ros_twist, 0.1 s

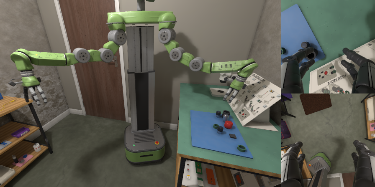R 432 -697 997, 15 2 -99, -58 -81 -10, 126, tips 18 -74 147, 18 74 147, -18 74 147, -18 -74 147. L 404 597 895, -17 -12 -98, -61 79 1, 73, tips 19 45 146, 18 -45 147, -18 -45 147, -18 45 146. Base. Camera 1193 -135 1348, -90 9 -42, 11 99 -3

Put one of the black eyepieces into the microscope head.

right_twist: {linear: {x: 0.002, y: -0.004, z: -0.003}, angular: {x: 0.00, y: 0.00, z: 0.00}}
right_gripper: {position: 0.126}
right_thumb: {thumb_x: 0.000, thumb_y: 0.000, thumb_z: 0.000}
right_index: {index_x: 0.000, index_y: 0.000, index_z: 0.000}
right_middle: {middle_x: 0.000, middle_y: 0.000, middle_z: 0.000}
right_ring: {ring_x: 0.000, ring_y: 0.000, ring_z: 0.000}
left_twist: {linear: {x: 0.081, y: -0.092, z: -0.083}, angular: {x: -0.02, y: 0.02, z: -0.02}}
left_gripper: {position: 0.073}
left_thumb: {thumb_x: 0.000, thumb_y: 0.000, thumb_z: 0.000}
left_index: {index_x: 0.000, index_y: 0.000, index_z: 0.000}
left_middle: {middle_x: 0.000, middle_y: 0.000, middle_z: 0.000}
left_ring: {ring_x: 0.000, ring_y: 0.000, ring_z: 0.000}
cmd_vel: {linear: {x: 0.000, y: 0.000}, angular: {z: 0.00}}
